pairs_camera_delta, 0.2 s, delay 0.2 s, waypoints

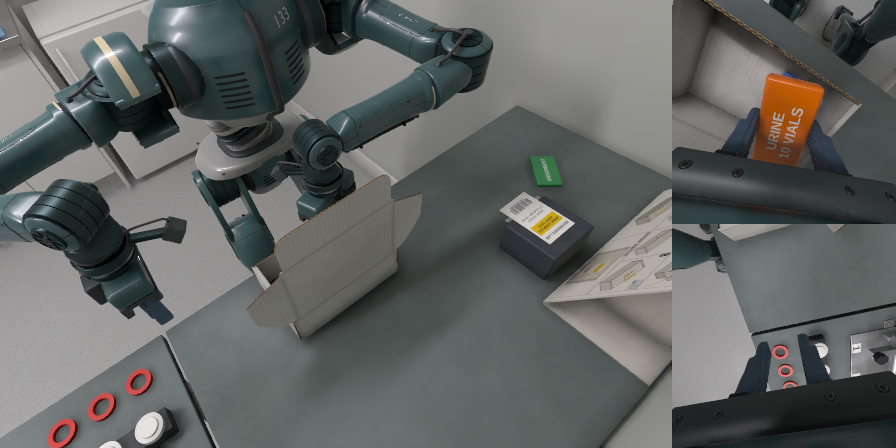R -264 121 579, 11 63 77, 59 58 -56, 33. L -4 12 752, 12 64 76, 57 -67 47, 55. Base. Camera 701, -11 -63 -77

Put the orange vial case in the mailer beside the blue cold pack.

R: position x=+0 y=+0 z=+0 rotation rx=+0.0 ry=+0.0 rz=+0.0 | L: position x=-58 y=+46 z=-29 rotation rx=+1.8 ry=+11.0 rz=+14.0 grip=-4 | base forward=+0 left=+0 turn_left=+0.0
